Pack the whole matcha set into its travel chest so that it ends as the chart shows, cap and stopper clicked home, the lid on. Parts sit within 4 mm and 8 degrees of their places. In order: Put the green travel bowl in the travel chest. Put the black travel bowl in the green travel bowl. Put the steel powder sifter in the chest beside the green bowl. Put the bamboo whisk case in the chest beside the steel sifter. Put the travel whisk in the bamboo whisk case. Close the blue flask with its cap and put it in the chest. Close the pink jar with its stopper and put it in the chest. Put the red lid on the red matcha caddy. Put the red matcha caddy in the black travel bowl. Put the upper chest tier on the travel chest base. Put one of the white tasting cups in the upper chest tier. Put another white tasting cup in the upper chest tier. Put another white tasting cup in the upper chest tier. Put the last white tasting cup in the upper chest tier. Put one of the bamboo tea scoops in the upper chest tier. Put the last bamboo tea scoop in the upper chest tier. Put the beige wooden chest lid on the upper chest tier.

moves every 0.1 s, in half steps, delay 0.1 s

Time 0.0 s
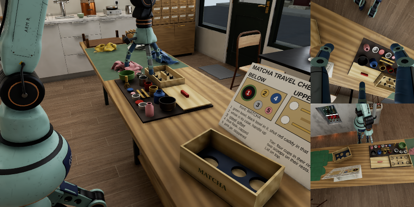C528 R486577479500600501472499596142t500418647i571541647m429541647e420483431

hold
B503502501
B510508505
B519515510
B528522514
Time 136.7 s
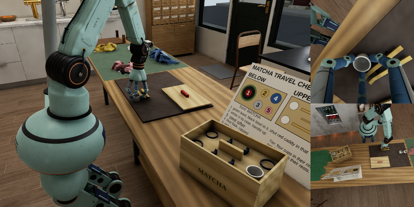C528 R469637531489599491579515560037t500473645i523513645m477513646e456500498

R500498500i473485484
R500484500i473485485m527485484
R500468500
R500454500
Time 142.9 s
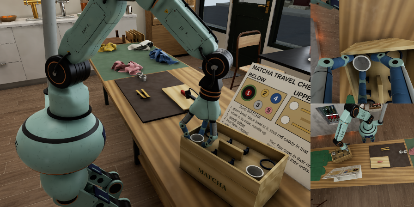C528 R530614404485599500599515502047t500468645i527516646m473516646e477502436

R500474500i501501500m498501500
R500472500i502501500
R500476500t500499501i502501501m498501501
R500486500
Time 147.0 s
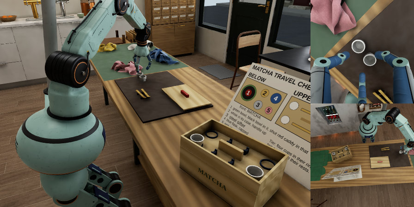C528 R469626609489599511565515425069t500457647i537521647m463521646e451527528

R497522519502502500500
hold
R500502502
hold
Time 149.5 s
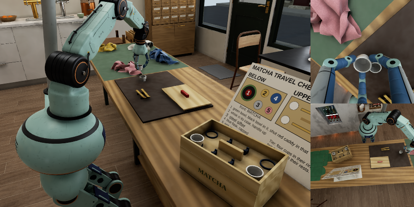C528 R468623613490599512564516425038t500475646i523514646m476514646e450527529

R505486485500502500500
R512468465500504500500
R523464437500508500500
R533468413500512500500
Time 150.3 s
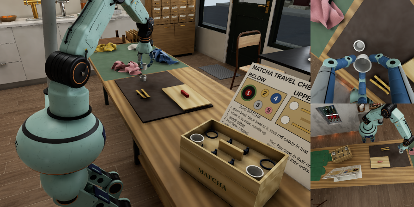C528 R479614584492599514554516417038t500475646i523514646m476514646e454504507

R543486382498516500500
R544486384498514500500
R544486384498514500500
R544486384498516500500
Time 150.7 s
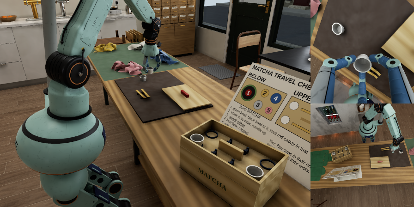C528 R489611559493599515543517411038t500475646i523514646m476514646e455494491

R544488384498514500500
R544488384498514500500
R546486384498516498500
R545486382496516499500
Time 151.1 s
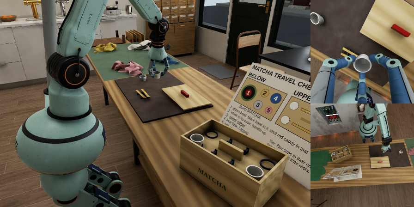C528 R499608533495599516533517407038t500475646i523514646m476514646e453489478

R543486382496514501500
R544486386498514500500
R546486384498516500500
R546488384498516500500
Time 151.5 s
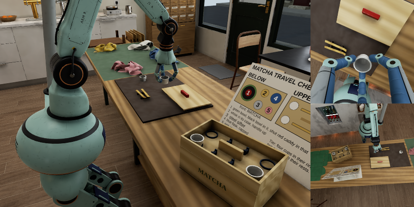C528 R509605507497599516522517404038t500475646i523514646m476514646e452486468

R546488384498514500500
R546486384498514498500
R546486384498514498500
R545486382498516500500
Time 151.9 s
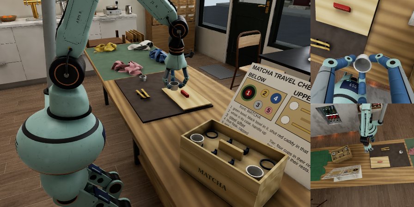C528 R519602482499599517510517402038t500475646i523514646m476514646e453486462

R546486384498516500500
R548486383498514500500
R547488381498514500500
R547488381496516501500
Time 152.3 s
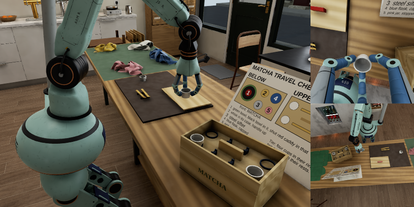C528 R529599456500599517499517401038t500475646i523514646m476514646e459488455

R547488381496516499500
R548492383498514498500
R546500384498516500500
R543514390498514500500
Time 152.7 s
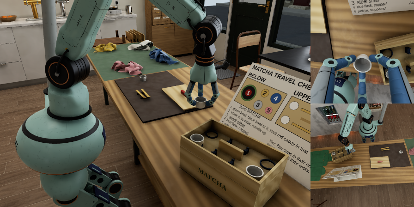C528 R539597431502599516488516402038t500475646i523514646m476514646e468494445

R529542426500510498500
R514566465
R506566489
R502550500498500500500
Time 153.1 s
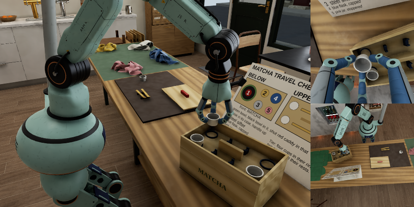C528 R545607417503599516482516403038t500475646i523514646m476514646e476501438

R500528502
hold
hold
hold
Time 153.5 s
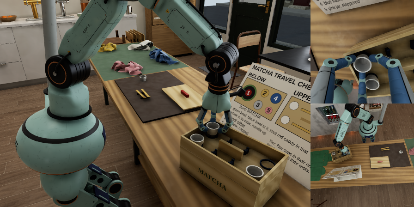C528 R545612417503599515481516403038t500475646i523514646m476514646e477502438

R498510500
R498520500
R500514500
R500504500
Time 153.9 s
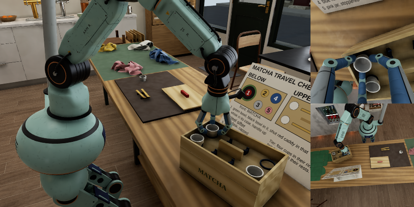C528 R545615417503599515481516403038t500475646i523514646m476514646e478503438

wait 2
R500500500t500508497i490494496m511494496
Rt500501500i499500500m501500500
Rt500498500i502501500m498501500
Rt500496500i503502500m497502500
Rt500493500i505502500m495502500
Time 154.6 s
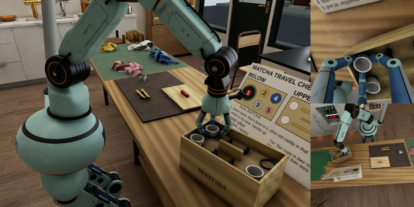C528 R545615417503599515481516403042t500473646i525515646m474516646e478503438

Rt500493500m495502500
Rt500493500m498501500
Rt500494500
Rt500494501
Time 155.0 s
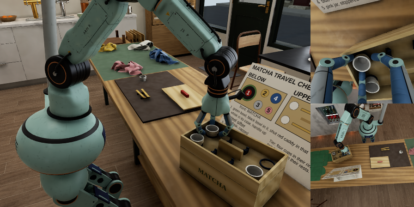C528 R544615417503599515481516403052t500467646i529517647m470517646e478503438

Rt500494501
R500498502t500494501
R500496500t500493502
R500490500
R500478500
R500472502
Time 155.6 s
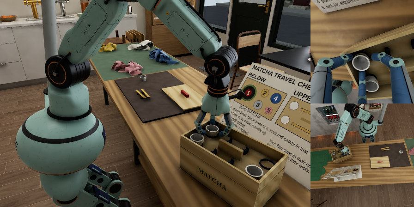C528 R544613416503599515481516403053t500464647i529517647m470517646e477502438

R500472502
R500480502t500498500
Rt500503500
Rt500505499
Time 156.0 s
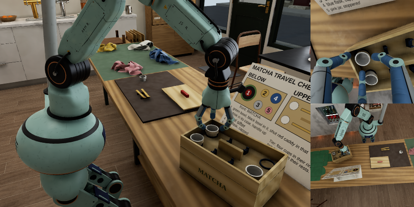C528 R544608417503599515482516403056t500461647i529517647m470517646e475500439

hold
hold
R497480507t500492500i508505500m493504500
R492462522
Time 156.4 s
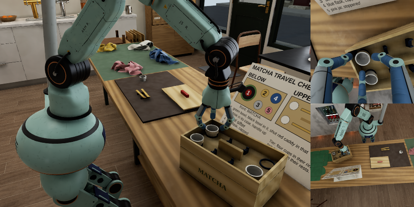C528 R544608417503599515481516403053t500465647i530517647m470517646e475500439

R480466557500496500500
R468482589500494500500
R459498607500494500500
R456508616500494500500
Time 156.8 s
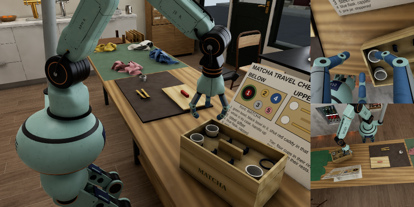C528 R539602431503599515484515402069t500457647i537521647m463521646e466493448

R456512616502494502500
R455514618502494502500
R456514616500494500500
R457514618500494500500
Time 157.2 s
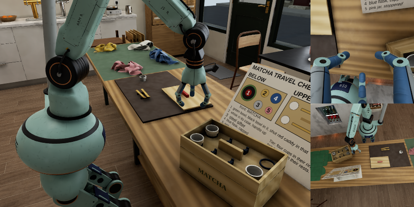C528 R529605457502599515489515402070t500457647i537522647m463521646e459488457

R456514616502494502500
R456516616502492502500
R457516618502492500500
R457514618502494500500
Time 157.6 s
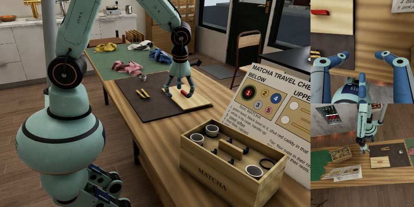C528 R518608483501599515494515401070t500457647i537522647m463521646e455487465

R458514615502494500500
R457516618502494502500
R459516617502494502500
R459516619502494500500
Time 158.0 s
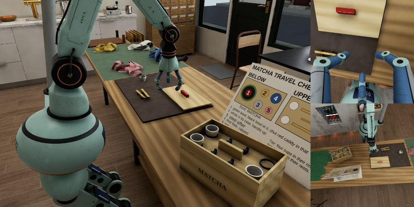C528 R508611509500599515498515401070t500457647i537522647m463521646e454488473

R457516620502494500500
R457514618502492500500
R459516619502492502500
R457516622502494502500
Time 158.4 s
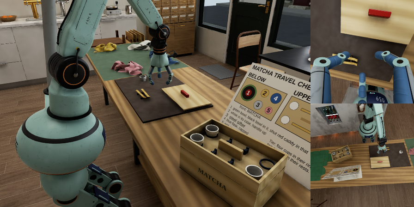C528 R498615535500599515504515401070t500457647i537522647m463521646e455492484

R459516617502494500500
R459516617502494500500
R459516617502494502500
R459516619502494502500
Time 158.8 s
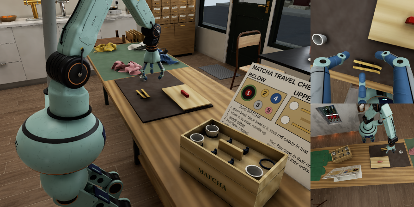C528 R488618561499599515508515401070t500457647i537522647m463521646e455499498

R459518617502494500500
R459522617504494499500
R463528607502494500500
R466532594502496500500
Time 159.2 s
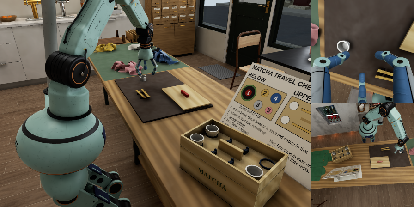C528 R478622586498599515513515402070t500457647i537522647m463521646e453510514

R477534565502498500500
R488532537502498500500
R497520517
hold
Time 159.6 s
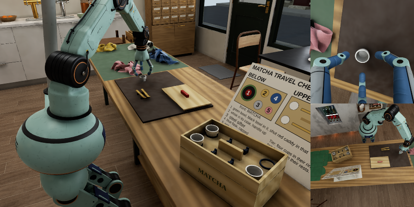C528 R474629599498599515515515402070t500457647i537522647m463521646e452518522

hold
hold
R502516500t500506500i495497500m505497500
R502532500t500512500i490494500m510494500
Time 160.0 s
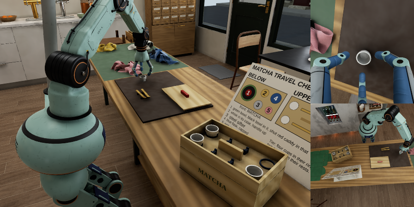C528 R474630599498599516515516402069t500457647i537522647m463521646e452518522

R502536500t500512500i490494500m510494500
R500530500t500512500i490494500m510494500
R500518500t500504499i496498499m504498499
Rt500511496i486492495m513492495
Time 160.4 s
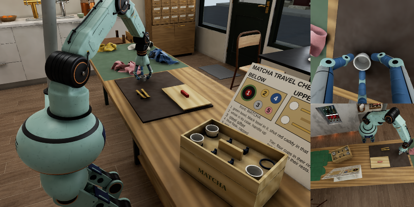C528 R474637599498599515515516402043t500472647i526515647m474515646e453522524

R500500500t500503499i497498499m503498499
Rt500511496i487492495m513493495
Rt500519493i477486489m523487489
Rt500523490i471483484m529484484
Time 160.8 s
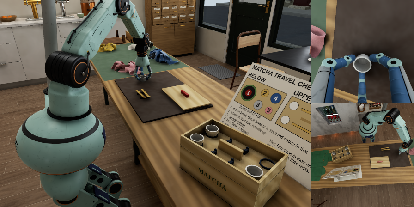C528 R474637599498599516515516402038t500474646i524514646m476514646e453522524

Ri472484484
R500498500i473485485m527485485
R500484500t500520491i474485486m525486486
R500468500t500519492i475486487m525486487
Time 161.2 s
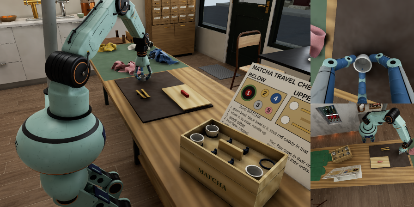C528 R474635599498599516515516402037t500475646i524514646m476513646e453521524

R500454500t500518492i476486487m524487488
R500448500
R500454500i476487488
R500468500
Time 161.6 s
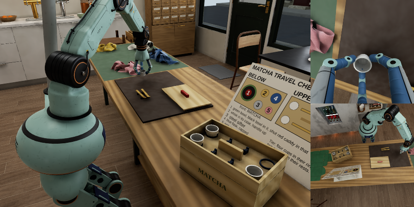C528 R474626599498599516515516402037t500475646i524514646m476513646e452516520

R500484500
R500494500
hold
hold
R501478496
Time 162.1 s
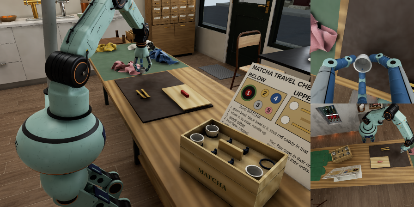C528 R474623599498599516515516402037t500475646i524514646m476513646e451515520

R506456487500502500500
R522450453500510500500
R538460418500518500500
R548470396500524500500
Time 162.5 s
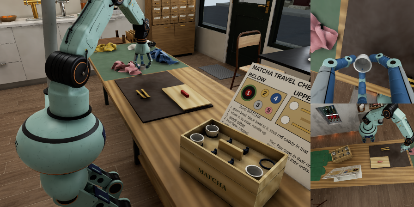C528 R477615592499599516510516402037t500475646i524514646m476513646e452506510

R550480387498526500500t500517493i477487488m524488488
R550486385498526500500
R552488385498526500500
R552488383498526500500
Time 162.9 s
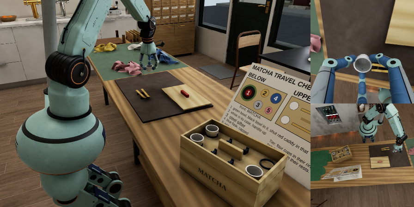C528 R489611567502599516490516402037t500475646i524514646m476514646e453496495

R552490383498526500500
R552492383498526500500
R554490384498524500500
R554490384498524500500
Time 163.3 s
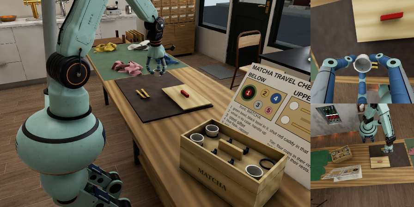C528 R502608538505599516469516406037t500475646i524514646m477514646e453490481

R554490382498526498500
R554490382498526498500
R552490385498526500500
R554492384498526500500
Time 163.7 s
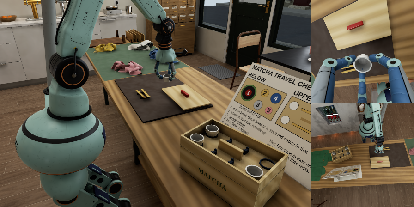C528 R514606512507599515451516414037t500475646i524514646m477514646e452487471

R554490384498526498500
R554490382498526498500
R554490382498526500500
R556490382498526500500
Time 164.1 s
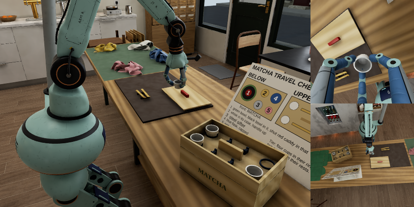C528 R526604486510599513435517426037t500475646i524514646m477514646e454486465

R556490382498526500500
R556490382498528498500
R556492384498526498500
R556492382498526500500
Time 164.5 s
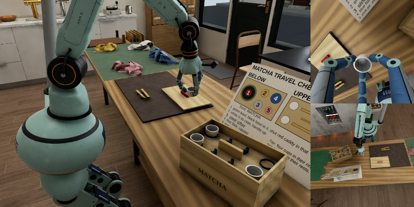C528 R538601461513599511422517440037t500475646i524514646m477514646e460489458

R556490382498526500500
R556490384498526498500
R556490382498526498500
R554490382498526500500
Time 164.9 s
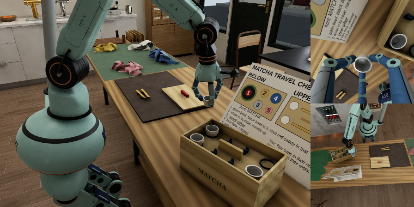C528 R549599438514599508413516454037t500475646i524514646m477514646e469494450

R556490382498528500500i476488488
R556492384498526498500
R556492382498526498500
R554492382500526498500
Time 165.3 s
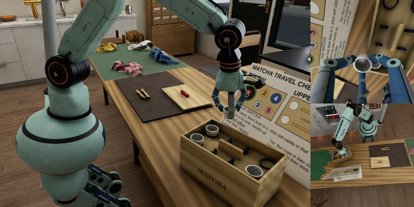C528 R561597412515599505405516473037t500475646i524514646m476514646e479503438

R552494385500526498500
R552502385498526498500
R549516393498524498500
R537544424498516498500
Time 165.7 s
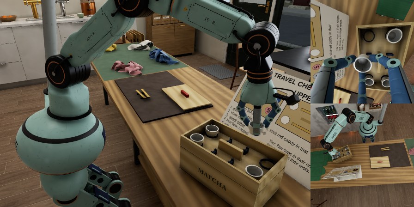C528 R573597387516599502402516492037t500475646i524514646m476514646e489520423

R519568462500508498500
R508566486500504498500
R502552498
R500528502
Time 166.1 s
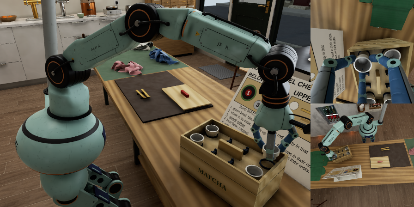C528 R577610379516599501401516498037t500475646i524514646m476514646e492529419

hold
hold
R498512502
R499522504
